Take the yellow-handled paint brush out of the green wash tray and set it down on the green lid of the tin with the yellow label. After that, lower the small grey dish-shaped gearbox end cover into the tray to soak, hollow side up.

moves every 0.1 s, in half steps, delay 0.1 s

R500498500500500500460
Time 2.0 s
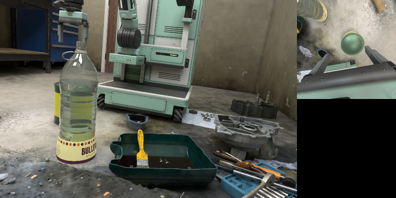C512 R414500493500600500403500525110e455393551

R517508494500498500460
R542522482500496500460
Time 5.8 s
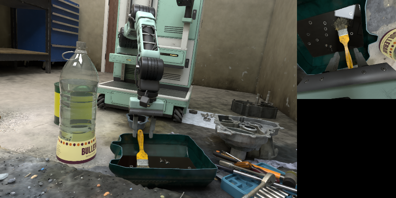C512 R502571421500600500401500487046e488464491

hold
hold
R500502500500498500494
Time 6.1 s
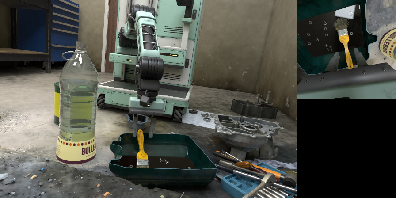C512 R502571421500600500401500487046e488464491

R502518502
R502538504502498498500
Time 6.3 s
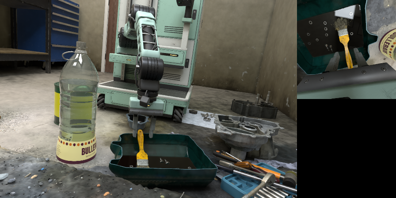C512 R502572421500600500401500486046e488466490

R502546504
R500542502
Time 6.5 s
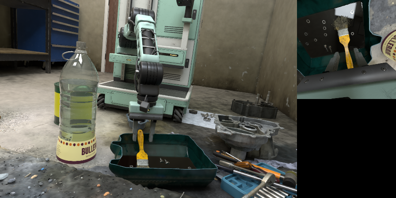C512 R502578421501600501401501486040e488470490

R500532500
R498524500
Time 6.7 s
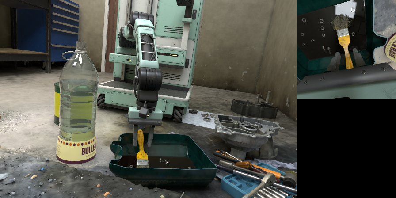C512 R502581421501600501401501486040e488473489

R498512500
hold
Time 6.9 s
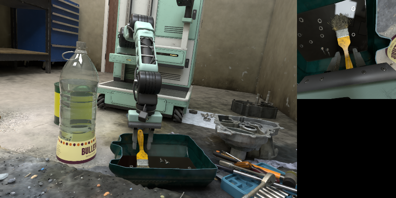C512 R502583421501600501401501486040e488475489

hold
R500498500500500500460
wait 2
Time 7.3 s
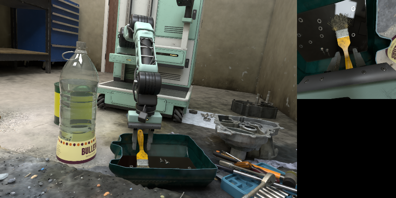C512 R502583421501600501401501486040e488475489

hold
hold
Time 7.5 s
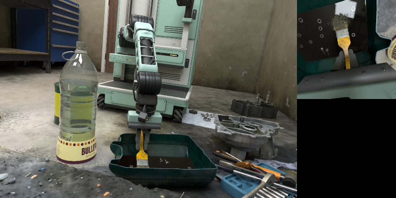C512 R502583421501600501401501486015e488475489

hold
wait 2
R500472502
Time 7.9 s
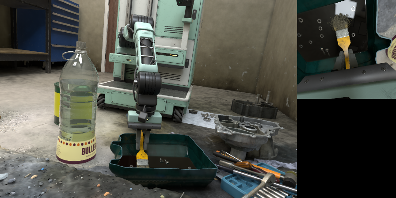C512 R502583421501600501401501486015e488475489

R500442502
R499410506496500500500
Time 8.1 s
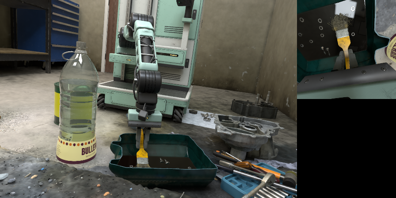C512 R502578421501600500401501486015e488470490

R496398516494502499500
R493392533492504499500
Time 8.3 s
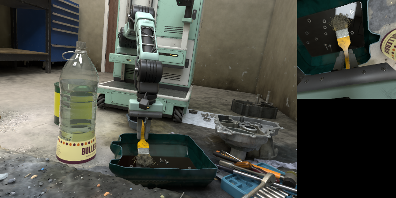C512 R502568423501600498401501486015e488459492

R489400553492506499500
R485418575492506499500
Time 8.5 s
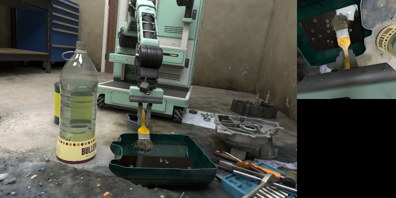C512 R500557428501600495401501488015e487445496

R479438590492506499500
R474462604492506499500
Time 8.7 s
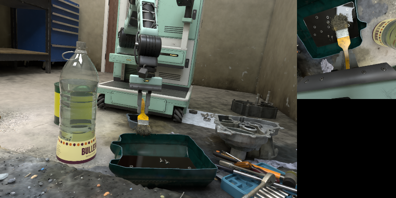C512 R498551437501600491400501490015e486433502

R467476607492504501500
R455486606492504501500
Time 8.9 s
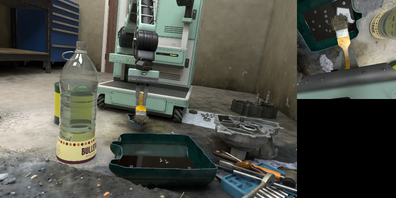C512 R495548448501599488400500492015e485424508

R442486601492506499500
R431486592492506499500
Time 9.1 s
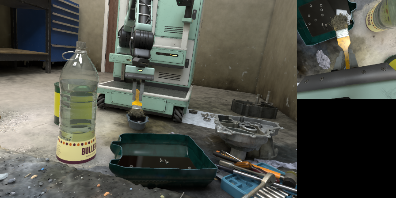C512 R490547459501599485400500494015e483417514

R423486585492504499500
R416486578492504501500
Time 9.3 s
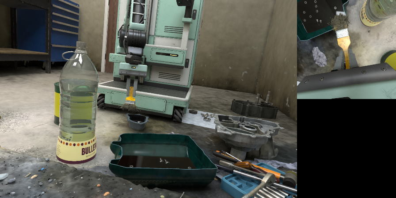C512 R482546468501598482400500495015e478412518

R410486574492506501500
R409486569492506499500
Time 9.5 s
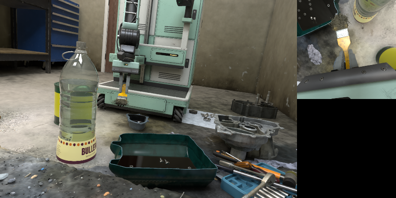C512 R473544475500598478400500497015e472408522

R405486567492506499500
R403486563490504501500
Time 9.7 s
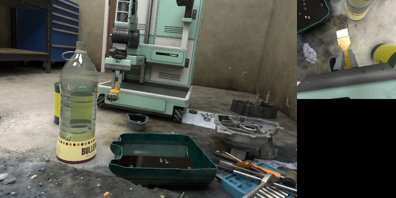C512 R463543483500597475400500499015e463406525

R402486559490504501500
R400486557492506501500
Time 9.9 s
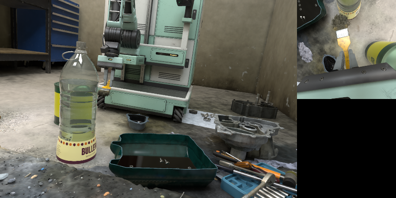C512 R453542489500596472400500501015e454404530

R398488556492506499500
R398488556492506501500
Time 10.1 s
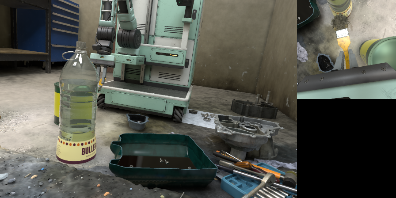C512 R442540495499595469400500503015e445402535

R398486556490506501500
R398486556490506501500
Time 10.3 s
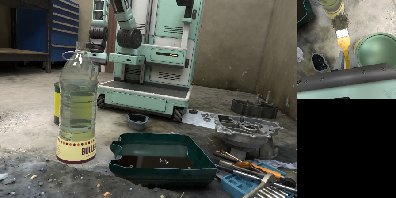C512 R432539501498594466400500505015e436402542

R400488557490506501500
R409502551492506501500
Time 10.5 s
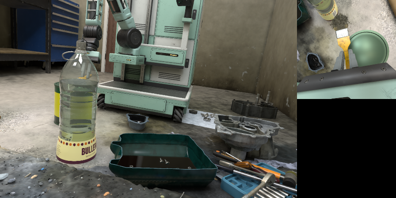C512 R421538506497593462400500507015e428402551

R425518543494504501500
R451534527496502502500
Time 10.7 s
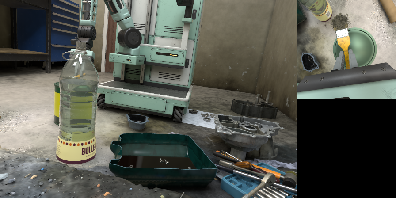C512 R413540511497592460400500508015e421404556

R477542514
R492538503
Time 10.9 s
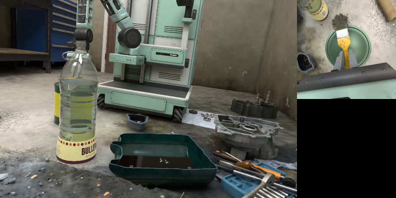C512 R411544513496591459400500508015e416407554

R498524500500502500500
R500510500
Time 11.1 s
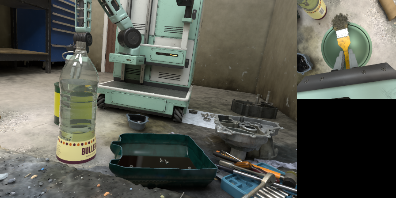C512 R410547513496591459400500509015e414410552

hold
hold
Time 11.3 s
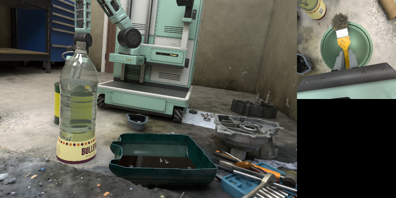C512 R410548513496591459400500509015e414410551

R500500502500500500529
hold
hold
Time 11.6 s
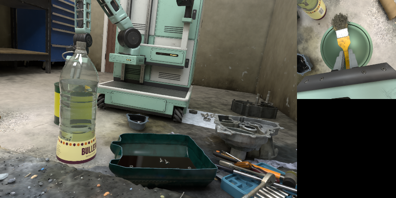C512 R410548513496591459400500509015e414410552

hold
R502500500
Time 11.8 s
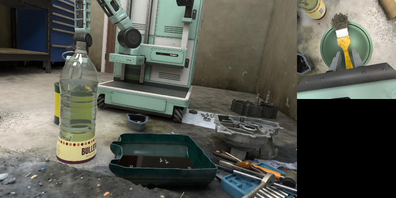C512 R410548513496591459400500509044e414410552

hold
hold
hold
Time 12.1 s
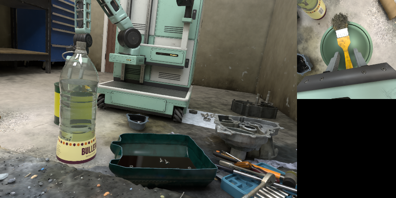C512 R410548513496591459400500509044e414410551

R502474498
R507448493
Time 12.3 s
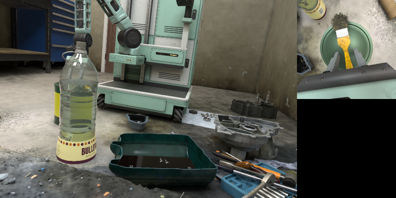C512 R410546513496591459400500509044e415409553

R521438474504496500500
R539450452506494501500
